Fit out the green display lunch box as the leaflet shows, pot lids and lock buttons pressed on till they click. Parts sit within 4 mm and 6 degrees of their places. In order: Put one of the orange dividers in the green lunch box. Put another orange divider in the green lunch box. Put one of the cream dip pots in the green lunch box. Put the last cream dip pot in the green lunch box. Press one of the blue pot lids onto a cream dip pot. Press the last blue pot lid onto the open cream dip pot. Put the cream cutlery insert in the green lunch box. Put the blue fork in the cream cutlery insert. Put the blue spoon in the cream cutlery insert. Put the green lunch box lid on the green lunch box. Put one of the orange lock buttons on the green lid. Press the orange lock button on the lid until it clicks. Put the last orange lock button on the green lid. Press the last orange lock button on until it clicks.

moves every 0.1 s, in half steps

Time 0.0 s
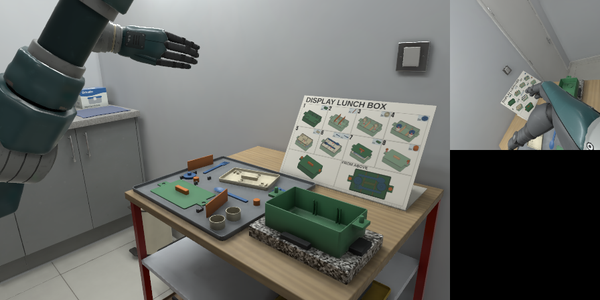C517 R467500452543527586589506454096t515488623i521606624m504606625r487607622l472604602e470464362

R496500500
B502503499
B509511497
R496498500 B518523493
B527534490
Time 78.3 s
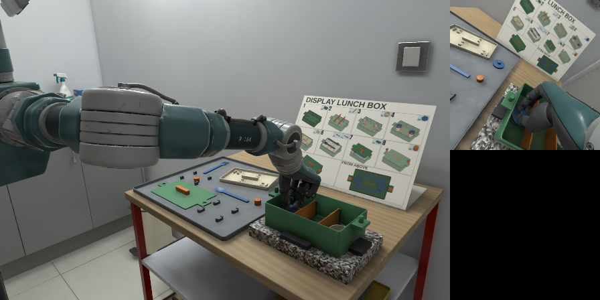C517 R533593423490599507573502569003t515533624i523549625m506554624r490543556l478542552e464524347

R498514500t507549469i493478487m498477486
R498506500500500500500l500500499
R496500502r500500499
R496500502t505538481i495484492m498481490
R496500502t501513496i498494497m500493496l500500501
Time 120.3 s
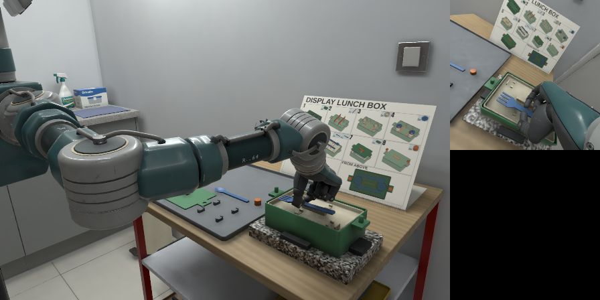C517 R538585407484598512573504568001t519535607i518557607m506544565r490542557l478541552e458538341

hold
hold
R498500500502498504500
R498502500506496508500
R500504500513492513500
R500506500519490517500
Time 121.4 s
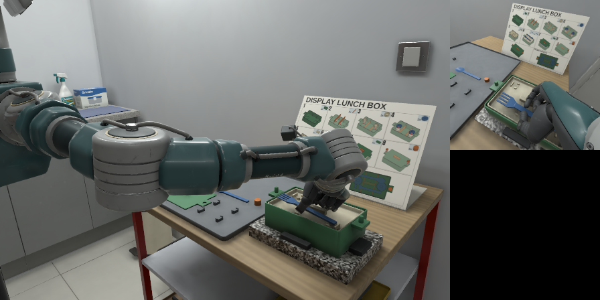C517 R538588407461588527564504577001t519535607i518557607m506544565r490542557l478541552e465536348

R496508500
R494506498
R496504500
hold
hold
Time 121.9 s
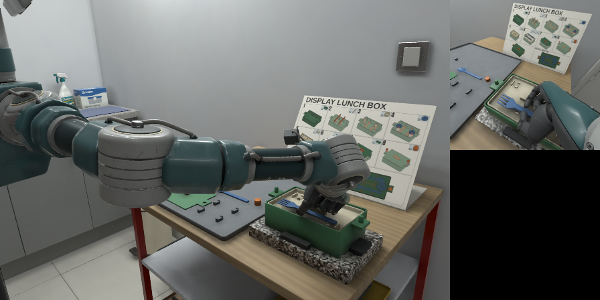C517 R538589407460588528563504577001t519535607i518557607m506544565r490542557l478541552e466536349

hold
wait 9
R496500500500504500500
R496500500500508500500
R496500498500512500500
R496500498500512502500
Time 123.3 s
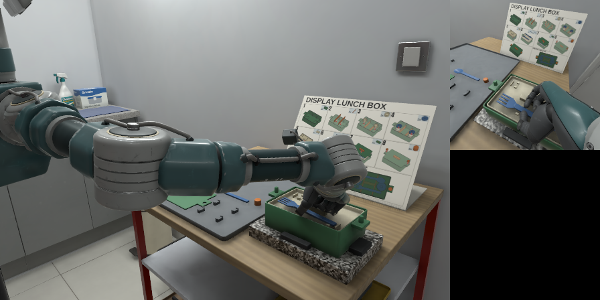C517 R538589407462588530567504574001t519535607i518557607m506544565r490542557l478541552e464537347

R496500498500508502500t499504498
R496500500500502500500
R496500500500494500500
R496500502500486500500
R496500502500488500500
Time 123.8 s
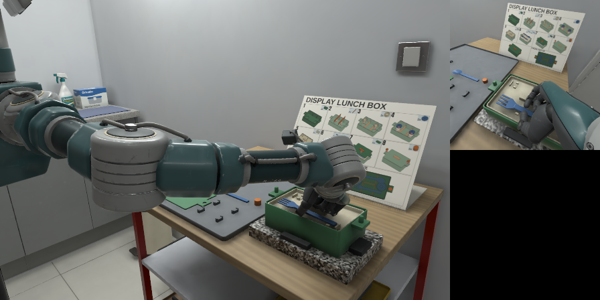C517 R538589407461587530566504575001t518535607i518557607m506544565r490542557l478541552e465536348

hold
hold
hold
R494500502t500507496i501494498r500500501
Rt501509496i502493497m500500501
R494500502t500503499i500498499m500500501
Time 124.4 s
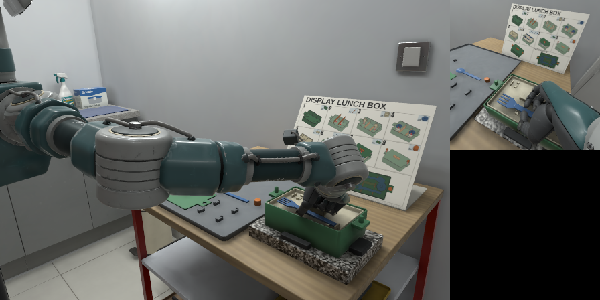C517 R538589407461587529564503576001t518535607i519557608m506544565r490542558l478542552e465536348

Rt500499500i500501500m500500499r500500499
Ri499502500m500500499r500500499
Rt500497500i499503500
R496500500t500497500i499504500
hold
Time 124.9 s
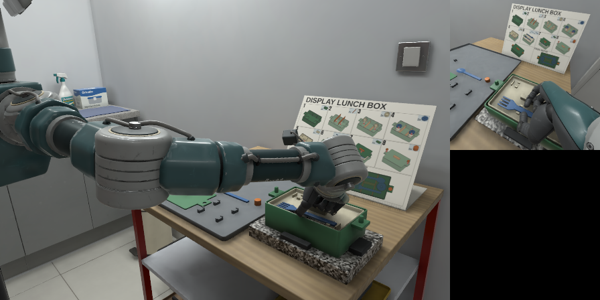C517 R537589407461587529564504577004t518532607i518559607m506544564r490542557l478541552e465536348

Ri500503501
hold
R496490500i499503501
R496478502498498500500
R494458508498492500500m500500502r500500502l500499501
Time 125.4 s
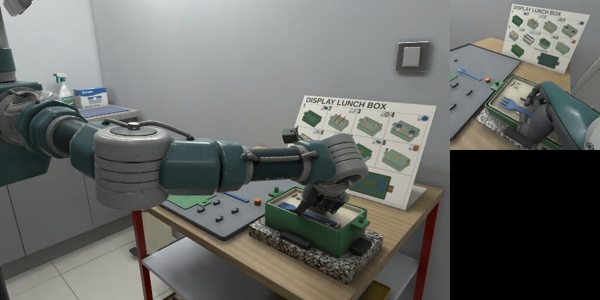C517 R537588407461587528564504577007t518531607i518563608m506544564r490542557l478541552e465536348

R491446514498486498500t500497500i500502500m500499505r500500503
R485454523498476496500i500503500m500499507r500499503l501497503
R479474531498466494500i500502500m500500506r500497504l501498503
R478490537498462494500m500500505r500498504l501499505
R478496537498460494500l500501504
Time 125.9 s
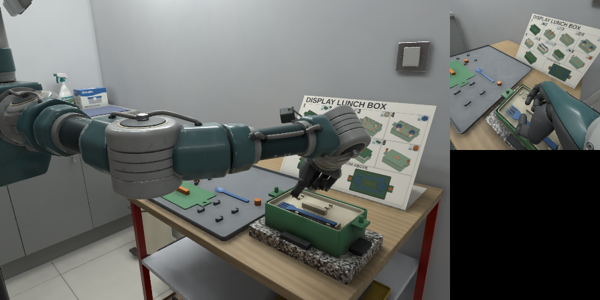C517 R534580413459589517545504589011t518529607i518565608m506544572r490539562l479539556e469534352

R478498535498460494500r500500502l500501503
R478498535500460494500r500500502l500500502
R476498535500460494500
R476496535500460494500r500501501
R476496535500462492500r500501501
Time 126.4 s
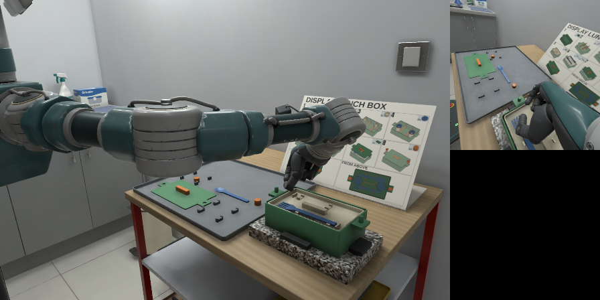C517 R529580421460592502511503599011t518528607i518565608m506543574r490540565l479539560e475531361

R476498533500462492500e520484537
R476498533502460494500e520482541
R476496535502460494500
R476498535502462494500
R474498533502460494500
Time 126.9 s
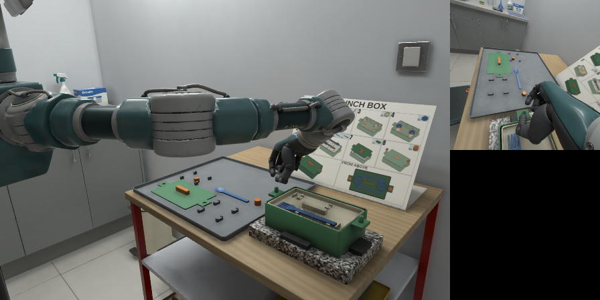C517 R524580430467594490477503597011t518528607i518565608m506543574r490540566l479539560e480527369

R476498533504460494500
R476498533504460494500
R476498533504462494500
R474498533504462494500
R474496533504462494500
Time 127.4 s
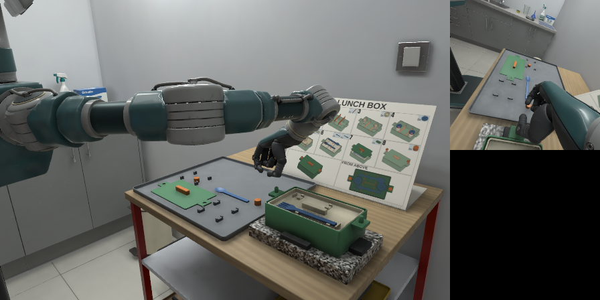C517 R519580438477596483445502584011t518528607i518565608m506543574r490540566l479539560e483526378

R476498533504460496500e512488543
R476498533504460496500
R476498533506460496500
R475498531506460496500
R475498531506460498500
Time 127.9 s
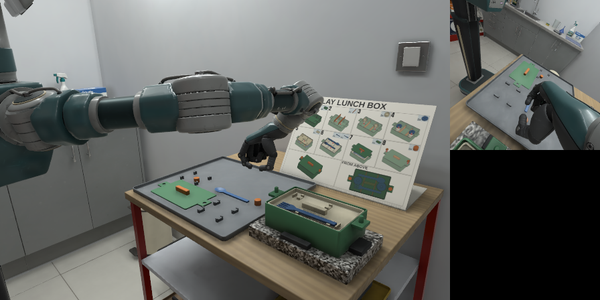C517 R514580446487597481420502559011t518528607i518565608m506543574r490540566l479539560e486523387

R475498531506462498500
R475498531506462498500
R475498531506460498500e504490540
R475498531506460498500
R475498531506462498500
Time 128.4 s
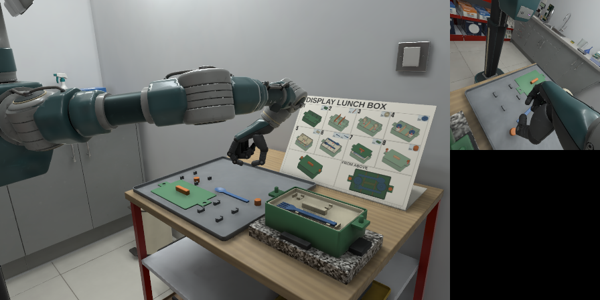C517 R509579455496598483404501528011t518528607i518565608m506543574r490540566l479539560e487522397

R475498531506462500500
R475498531508460500500
R477500531508460500500
R477502531506460500500
R475504531506460502500e500496546
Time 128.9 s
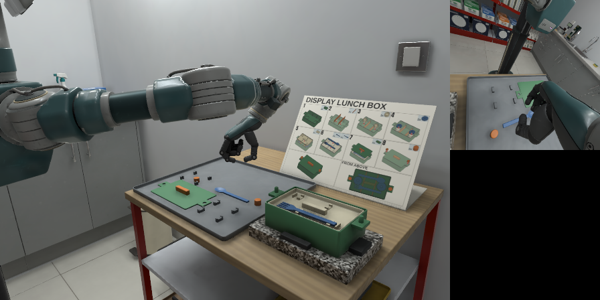C517 R504580463501599488400500493011t518528607i518565608m506543574r490540566l479539560e488522406

R475516531506462502500
R477530531506462502500
R477542531506460502500
R477544531506460502500
R477544531506462502500
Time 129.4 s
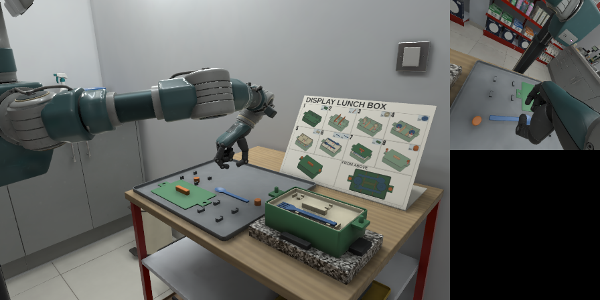C517 R499588472502600494409499459011t518528607i518565608m506543574r490540566l479539560e487524416

R477546529506462504500e494514546
R479546529506460504500e492514546
R479542529504462504500
R483534523502470502500
R487522517502480502500
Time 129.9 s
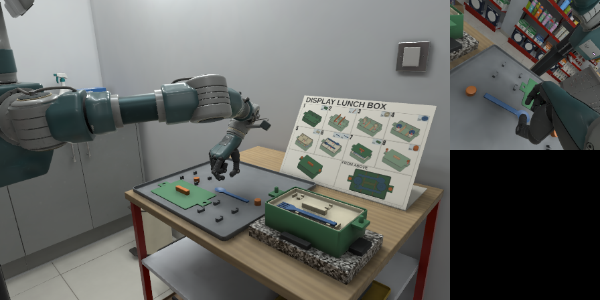C517 R495599479500600499426499432011t518528607i518565608m506543574r490540566l479539560e486528427

R492510506
hold
hold
hold
R498506496
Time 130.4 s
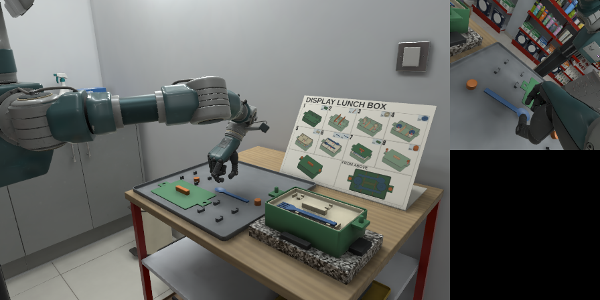C517 R494600480499600499429499430011t518528607i518565608m506543574r490540566l479539560e485529428

R502518490
R503532482
R505540480
R501540484500498498500
R500532490
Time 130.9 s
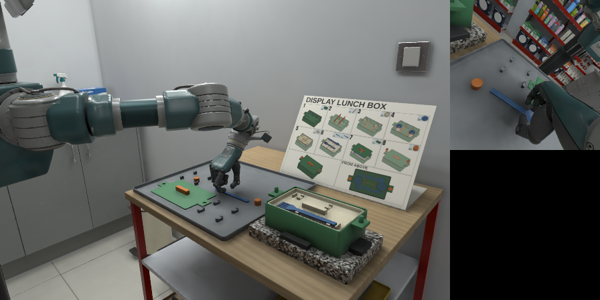C517 R495608476499600499429499429011t518528607i518565608m506543574r490540566l479539560e486532426

R498520496
R498512498
hold
Rt499500500
Rt500503500i500498501
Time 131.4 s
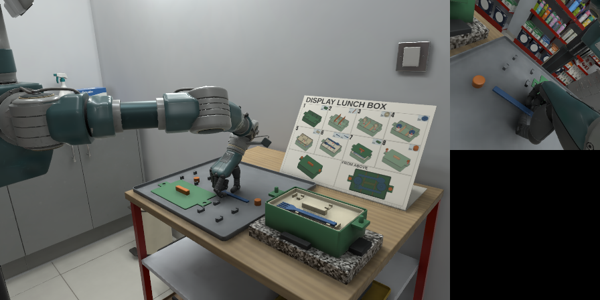C517 R495611476500600500429500429011t518528606i518565607m506543574r490540566l479539560e486534426

Rt499505500i500496501
Rt500505500
Ri500495500
Ri500495500
Rt500501500
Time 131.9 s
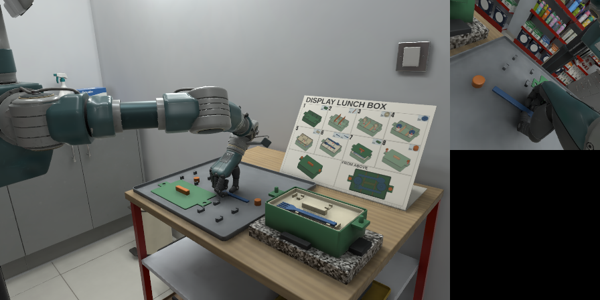C517 R495611476500600499430499429002t518534606i518559607m506543574r490540566l479539560e486534426

Rt500502500i500496501
Rt500499499i500499500
Rt500501499i500498499m500500498r500500498l500500498
Rt500502498m500500497r500500497l501500497
Rt501504499i501497499m500500497
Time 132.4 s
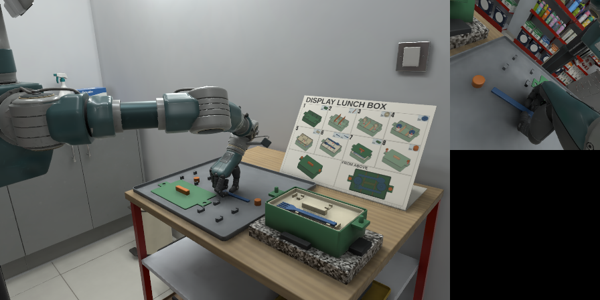C517 R495611476500600499430499429002t517534606i519558607m506543572r490540564l479539558e486534426

Rm500500497r500500497l501501497
Rm500500497r500500497
Rt500503499m500500497l500500498
Ri500497499m500500497r500500497l500500498
Rm500500497l500500498
R498498500
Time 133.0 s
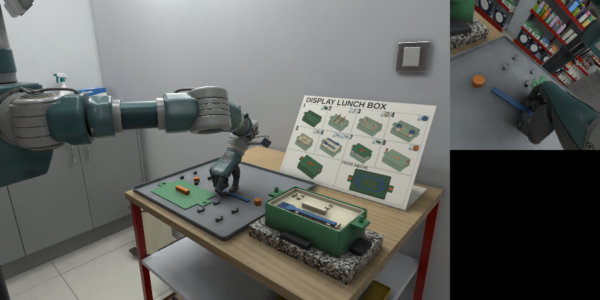C517 R495611476500600499430499429001t518534606i519558607m507544567r490540559l479540554e486534426

R498494500m500501498r500501499l500501499
R498486500
R498476498500502500500e502484496
R500456494500508500500i500496499r499501499l500501499e501474488
R506436490502514500500
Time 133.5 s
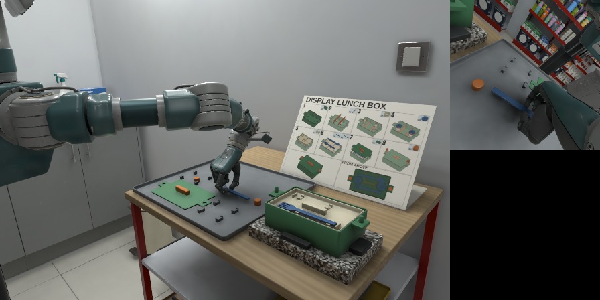C517 R496607476500600499428499431002t518534606i518558607m507544565r490541558l478541553e486531425

R509414486502520502500
R515400481500526502500
R515398479500530500500e502460464
R517408477500532500500
R519438475500534500500
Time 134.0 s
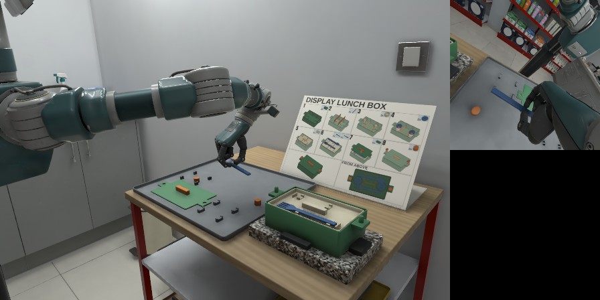C517 R500583471499600501414500449002t518534606i518557608m507544565r490542558l478541552e487522415

R521468475500536502500
R523490473500540500500
R523496473502540500500
R523500471502540500500
R521500473500540500500e500504466
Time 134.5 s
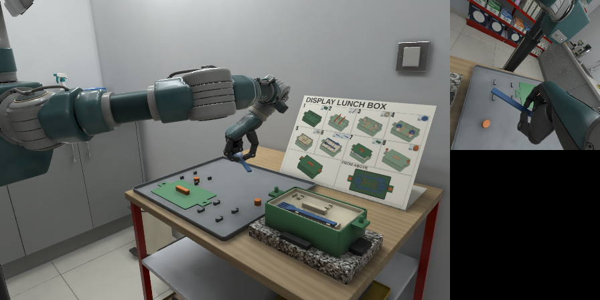C517 R506579464499600502402499480002t518534606i518557608m507544565r490542558l478541552e488522405

R521500473500540500500e498500464
R523498473502540500500
R523498471502540500500
R523498471502540498500
R523498473500540498500
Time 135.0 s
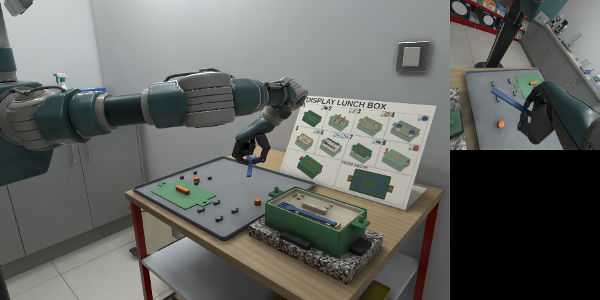C517 R513580457500600502401500516002t518534606i518557608m507544565r490542558l478541552e487523394

R523498473500540500500
R521498473502540500500i501496498r500501500
R521500473502540498500
R521498471502540498500
R523498473500540500500e488498465
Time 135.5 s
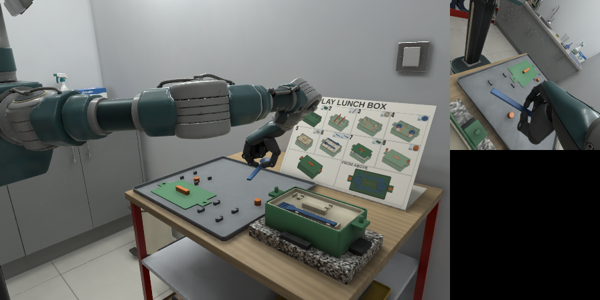C517 R519580451502600503413500550002t518534606i519557608m507544565r490542558l478541552e485525383

R523498473500540500500
R523498473500540498500
R523498471502540498500
R523498471502540498500
R521498473500540500500
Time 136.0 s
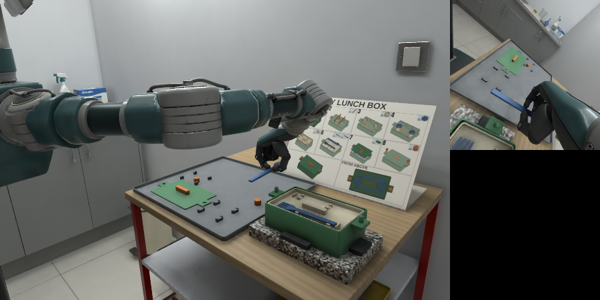C517 R526579443503600503436500577002t518534606i519557608m507544565r490542558l478541552e481526373

R521500473500538500500
R521500473500538498500
R523498473500540498500
R521496473500540498500
R521498473502540498500
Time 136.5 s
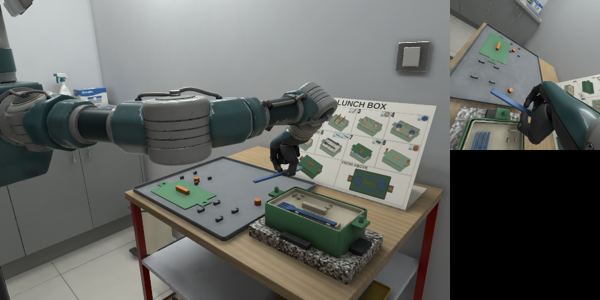C517 R532580437504600501466500594002t518534606i519557608m507544565r490542558l478541552e477529364

R523498473500540498500
R523498473500540500500
R523498473500540500500
R521500473500540498500
R521498473500540498500
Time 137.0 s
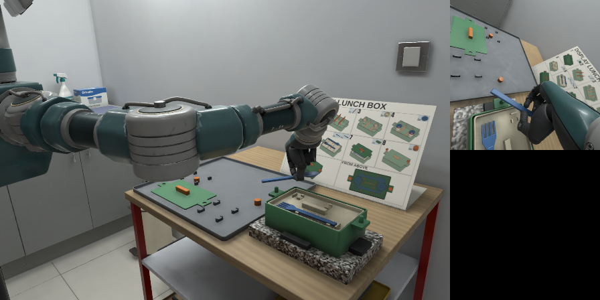C517 R539580430505600500502500600002t518534606i519557608m507544565r490542558l478541552e473532358

R521498473500540498500
R523498473500540498500
R523498473500540498500
R523498473500540500500
R521500473500540500500
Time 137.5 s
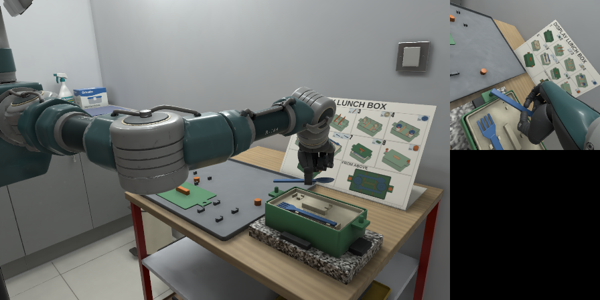C517 R545580423505600498536500593002t518534606i519557608m507544565r490542558l478541552e469533353

R523502473498540498500
R521504475498540498500
R521516475500540498500
R521526475500538498500
R517528479500530500500
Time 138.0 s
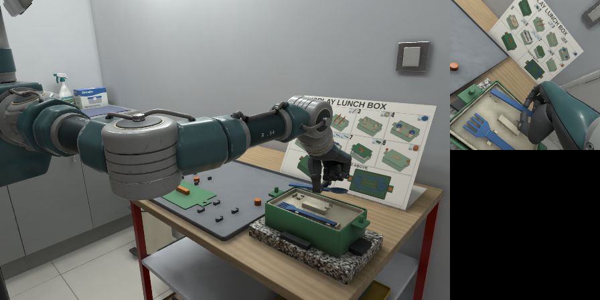C517 R552583416505600495566500575002t518534606i519557608m507544565r490542558l478541552e468534351

R509520486498520500500
R504510494
R498502498
hold
hold
R496500500502500500500
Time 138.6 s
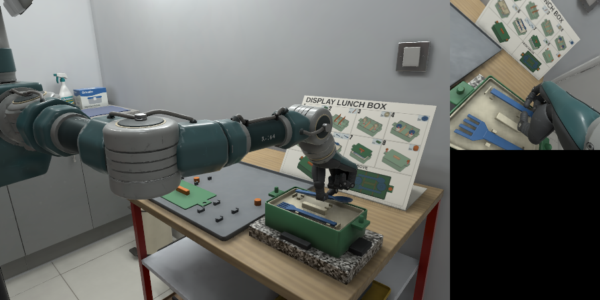C517 R553586414504600494573501569002t518534606i519557608m507544565r490542558l478541552e468534351

R496504502
R496508502502500500500
R496510502502500502500
R496510500
R496510500
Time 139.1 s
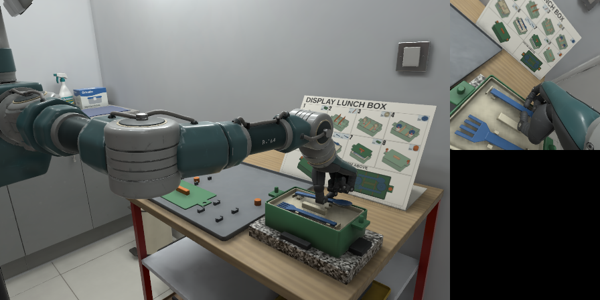C517 R553588414503600496573500569002t518534606i519557608m507544565r490542558l478541552e468534351

R496508500
R496506500
hold
hold
Rt500502500i500498499
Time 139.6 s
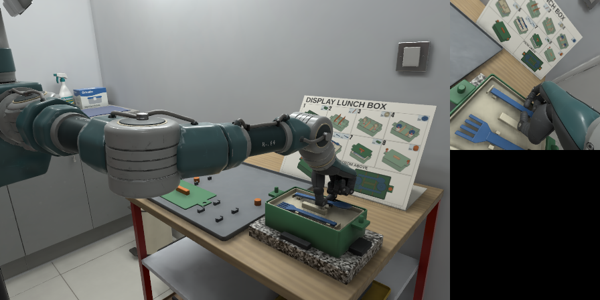C517 R553589414504600496573500569002t518534606i519557608m507544565r490542558l478541552e468534351

Rt500501500i501500500
Rt500499500i500501500
Rt500498499i500502500
Rt500497499i499503500
Rt500497500i499504500
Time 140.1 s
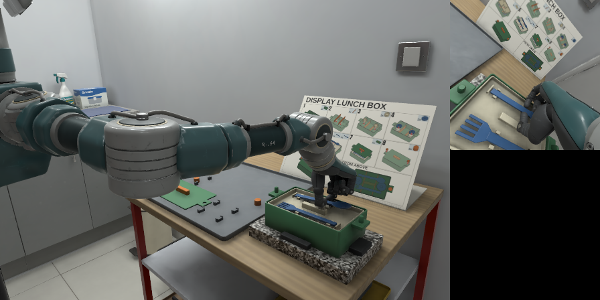C517 R553590414504600496573500569004t518532606i519558607m507544565r490542558l478541552e468534351

Rt500499500
R498500500i500503501
R498496500i500503501
R498490500
R498476500
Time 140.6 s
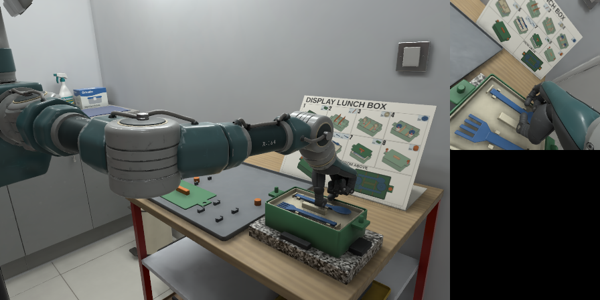C517 R553589414503600496573501569008t518531606i518563608m507544565r490542558l478541552e468534351

R496458500m500499502r500500502l500500502
R494452500m500499505r500500503l500499504
R496458500m500500506r500498506
R498474500m500500506l501498504
R498488500m500500505
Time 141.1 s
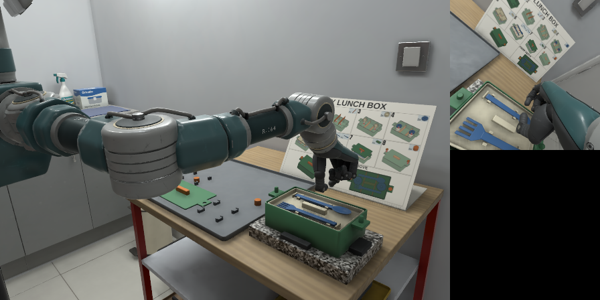C517 R553580414503600496573500569007t518531606i518563608m507544572r490540563l478540557e468534351

Rr500500502l501499503
Rr500500502
hold
R496498500t500500502i499501502m500500501
Rt500493510i499510511m499501512
Rt501478517i500526517m498513533
Rt498464516i504536514m497541547
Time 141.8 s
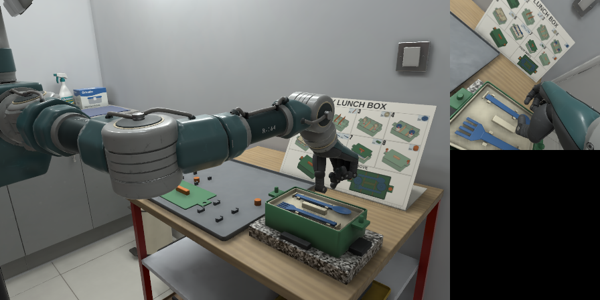C517 R553580414503600496573500569021t518523616i517574619m506544587r490540566l479539559e468534351

Rt500466508i504529505m501559538
Rt497477500i506514500m502546518
Ri504507499m502527503
Rm501511500
Rm500506500
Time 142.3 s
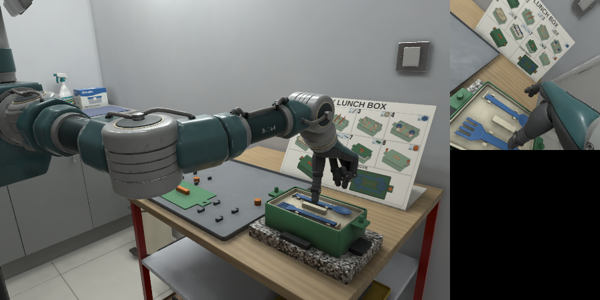C517 R553580414503600496573500569096t515488623i524605625m506604626r490540566l479539559e468534351

R488498507t500505501i500494501m500491500
R475496515500498498500t500511501i500488501m500488500
R451496530498498496500t500512501i500489500m500489500
R426496548496500496500t500513500m500490500
R409498558494500494500t500512500i500494499m500488500
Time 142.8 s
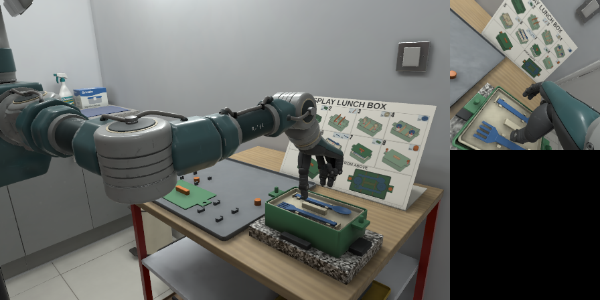C517 R545580420505600494572500569076t515501624i524592626m506593626r490540566l479539559e465534348

R405496565494500494500t500512500i500489500m500488500
R403498565494500494500t500513500i500488500m500488500
R403498565494500496500t500511500i500488500m500488500
R403500563494500496500t500510500i500488500m500488500
R405500563494500494500t500509500i500488500m500493500
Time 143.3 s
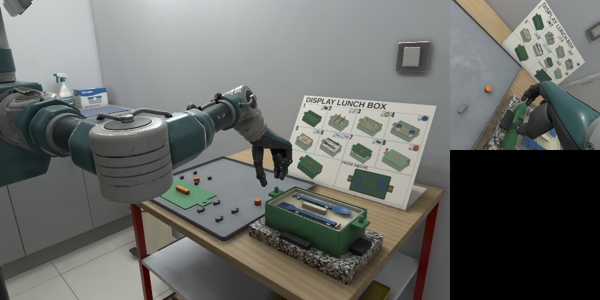C517 R521579436510599489572500569041t515519624i524576626m506573626r490540566l479539559e465534348

R403500565494498494500t500508500i500495500m500494500
R403498565494498496500t500503500i500495500
R405498565494500496500i500499500m500499500
R407500564494500494500t500506498i500494499m500496498
R409500568494500494500t500502500i500499500m500499500
